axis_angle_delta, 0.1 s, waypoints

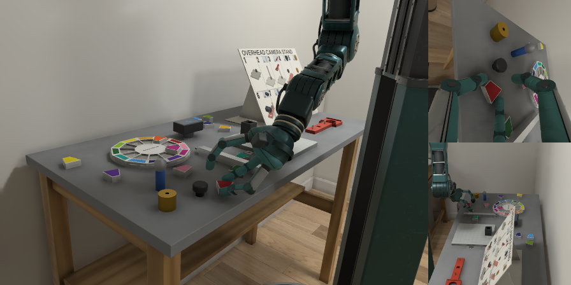R 257 161 32, 76 8 -64, 41 -83 39, 52, tips 0 -34 152, 29 17 152, -30 17 153. Base. Camera 163 774 317, 18 -93 -32, -98 -20 5

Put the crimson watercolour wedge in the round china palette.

position: 0.0 0.0 -0.2; rotation: -0.34 0.46 -0.82 0.1; gripper: 5.1; index: -0.1 -0.1 0.0; middle: 0.0 0.0 0.0
base: 0.0 0.0 0.0
